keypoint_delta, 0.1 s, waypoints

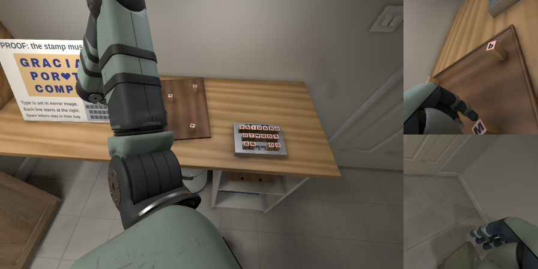R 473 377 -178, 0 100 0, 98 0 20, 81, tips 13 -10 103, 18 89 104, 3 90 105, -11 90 102. L -163 535 441, 0 100 1, -76 0 -64, 15, tips 13 -20 104, 13 -58 105, 5 -37 62, -8 -34 55. Base. Head 58 54. Camera 580, 0 81 58, 100 0 0

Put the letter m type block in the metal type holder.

R500500499501501499500500502 L500504500496500497503500503t500500500i500500500m500500500r500500500 B500500499 E499500
